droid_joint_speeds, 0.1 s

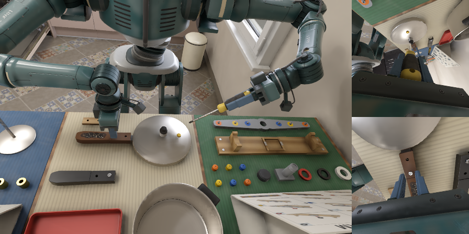R joints 69 35 -89 122 -110 90 -3, 331 -92 50, -1 0 -100, 100 0 -1, 24. L joints 49 92 -57 120 -45 63 72, 333 254 192, 0 -76 -65, 85 -34 41, 31. Torso joints 410. Base. Camera 725 3 584, -64 16 -75, 8 99 13

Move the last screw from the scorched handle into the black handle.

[-0.09, -0.03, -0.06, -0.06, -0.12, -0.06, 0.00, 0.79, 0.00, 0.00, 0.00, 0.00, 0.00, 0.00, -0.01, 1.00, 0.000, 0.000, 0.000, 0.00]
